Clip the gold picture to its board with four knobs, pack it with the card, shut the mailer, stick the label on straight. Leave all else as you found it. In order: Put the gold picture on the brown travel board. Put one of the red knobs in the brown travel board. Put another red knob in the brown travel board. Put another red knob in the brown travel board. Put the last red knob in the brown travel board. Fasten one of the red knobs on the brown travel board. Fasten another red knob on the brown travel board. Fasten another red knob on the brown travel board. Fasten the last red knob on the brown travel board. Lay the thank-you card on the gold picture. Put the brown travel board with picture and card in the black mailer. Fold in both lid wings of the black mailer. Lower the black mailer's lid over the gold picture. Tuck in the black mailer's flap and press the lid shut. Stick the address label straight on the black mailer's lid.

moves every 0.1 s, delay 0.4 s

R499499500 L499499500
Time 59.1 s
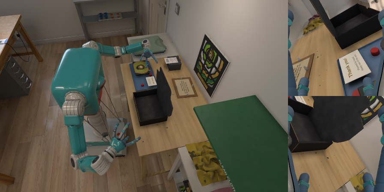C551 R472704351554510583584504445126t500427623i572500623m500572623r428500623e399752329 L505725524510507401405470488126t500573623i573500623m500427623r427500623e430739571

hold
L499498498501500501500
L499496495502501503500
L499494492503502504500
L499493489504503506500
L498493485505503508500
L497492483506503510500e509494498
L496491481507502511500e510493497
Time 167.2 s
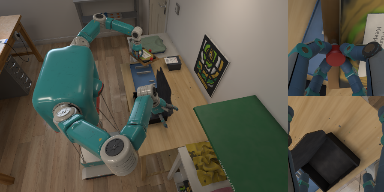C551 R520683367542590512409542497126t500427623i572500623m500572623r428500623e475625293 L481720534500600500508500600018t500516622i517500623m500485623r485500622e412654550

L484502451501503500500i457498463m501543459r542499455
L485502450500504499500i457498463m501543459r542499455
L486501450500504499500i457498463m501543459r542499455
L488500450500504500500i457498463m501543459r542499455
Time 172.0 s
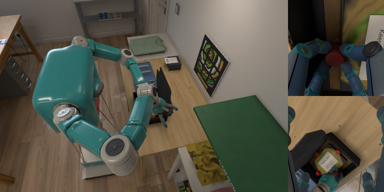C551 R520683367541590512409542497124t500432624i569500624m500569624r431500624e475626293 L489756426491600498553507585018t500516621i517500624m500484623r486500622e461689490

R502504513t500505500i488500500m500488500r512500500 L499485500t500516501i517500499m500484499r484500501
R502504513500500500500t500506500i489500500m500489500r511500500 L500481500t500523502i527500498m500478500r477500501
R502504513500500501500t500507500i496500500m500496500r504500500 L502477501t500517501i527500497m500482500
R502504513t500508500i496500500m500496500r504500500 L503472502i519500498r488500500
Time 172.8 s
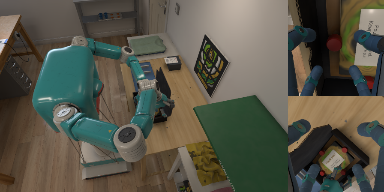C551 R523689379539592511408539497081t500451623i545500623m500545623r455500623e483628304 L490746427492600498553506585066t500541623i546500622m500461623r462500623e463685492

R502504513t500503500i505500501m500505501r495500501 L512471535501512488500
R502504513e505500515 L513470535502513488500
R502505513499500501500 L514468534503513488500
R503504513t500499500 L514467533505513489500
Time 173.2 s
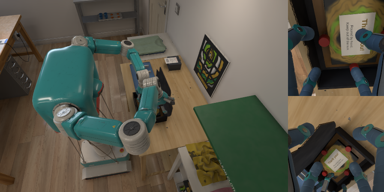C551 R524691385538592510408538498070t500455623i538500623m500538623r462500623e486630310 L495732436503600498561500579070t500542623i544500623m500458623r458500623e463677500

R503504513499501500500 L513467533507513490500
R502504512499501500500 L513465531508514492500
R501503510 L512463530508514493500
R500501505 L512462530509513494500
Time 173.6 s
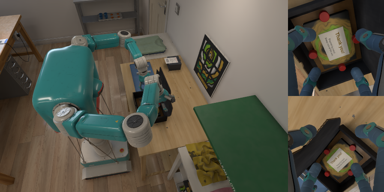C551 R526694391537593509407537498070t500458623i542500624m500541624r458500624e488631317 L501719451521598499574485566070t500542623i542500623m500458623r458500623e459667514

R500499501500500500500 L510467525509511495500
L504481512
L500494503502501499500
hold
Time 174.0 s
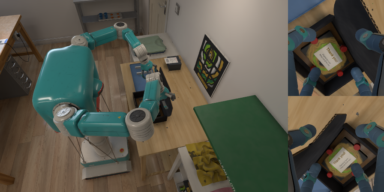C551 R527696395536593508407537498071t500458623i542500624m500542624r458500624e490632323 L507703465533594505583469546070t500542623i542500623m500458623r458500623e454656524

L499499499500500500500
R500502500 L500503499
R503511500 L503511500
R505518499500499500500 L506518501
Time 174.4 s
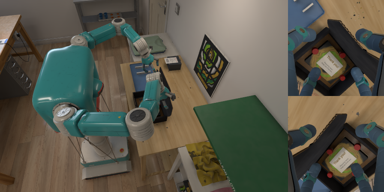C551 R527696395536593508407537498071t500458623i542500624m500542624r458500624e490632324 L510697471537593509585463537070t500542623i542500623m500458623r458500623e451651527

R507521499 L507521502e501508499
R506520499 L506520501499499500500
R504517500501503500500 L505517500499497499500
R503514502503507499500 L503514499498493498500
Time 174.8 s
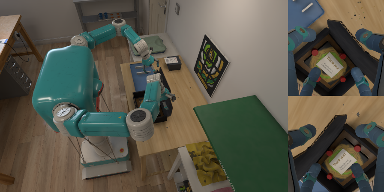C551 R528700395536593508407537498071t500458623i542500624m500542624r458500624e491634324 L511700470537593508585463537070t500542623i542500623m500458623r458500623e451652526

R500510502505511498500 L501509498496488497500
R497505502507514498500 L499505496494485496500
R496501504508515499500 L498502495493485495500
R495501504508516499500 L497501495493485495500
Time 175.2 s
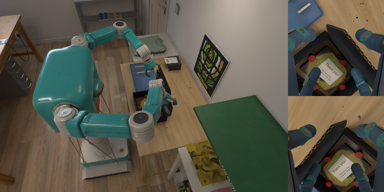C551 R531709395536593508407537501071t500458623i542500624m500542624r458500624e492640325 L514709471537593509584463541070t500542623i542500623m500458623r458500623e452656525

R495500504508516499500r499500499e501503503 L497501495493484496500
R495500504508516499500e500500501 L496500494493484497500
R495500504508516499500e501504503 L496500494493484497500r499500500
R494500504508516500500t500502500r496500500e501507502 L496500494493484497500
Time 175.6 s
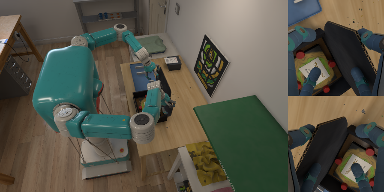C551 R531711397540591509410537524071t500458623i542500624m500542624r459500624e492643325 L514712469541591509570462561071t500542623i542500623m500458623r458500623e452660525

R495499504508516500500t500504500r494500501e501506502 L497500494493484496500t500497500r496500500
R494500504509516500500r493500501e501507503 L496500493492484496500
R494499506509517500500t500505500r492500501e501506504 L497499492492484497500t500496500r494500500
R493499508508516500500e501506506 L497499490492485498500t500496500
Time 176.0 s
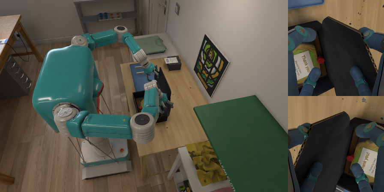C551 R528712399543590510419533548074t500455623i542500624m500542624r462500622e493644326 L513712467543590510551467579073t500544623i542500623m500458623r461500623e453664524

R493498510508514501500t500505500r492500500e501504507 L498498488493486498500t500495500r494500501
R492498511507512502500r491500500 L498498486494489499500r493500501
R492497512505507502500t500505500r491500500 L498497486494494499500r494500500
R491498512504501502500r492500500 L497498486496500500500t500495500
